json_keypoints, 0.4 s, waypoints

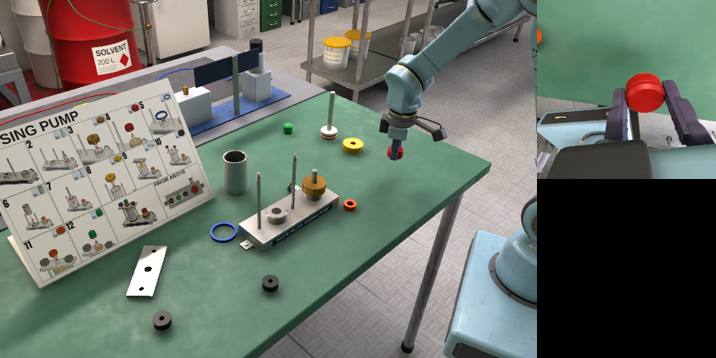R 408 -130 96, -1 0 -100, 10 -100 0, 36. Base. Camera 241 816 693, 38 -71 -59, -88 -48 0
{"arm": {"points": [408.6, -130.0, 216.4, 404.9, -102.3, 96.4, 410.4, -158.2, 96.5]}, "base": [0.0, 0.0, 0.000]}

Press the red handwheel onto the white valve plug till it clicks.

{"arm": {"points": [491.5, -9.1, 244.6, 479.2, 10.9, 124.6, 503.5, -28.9, 124.6]}, "base": [0.0, -0.1, 0.000]}
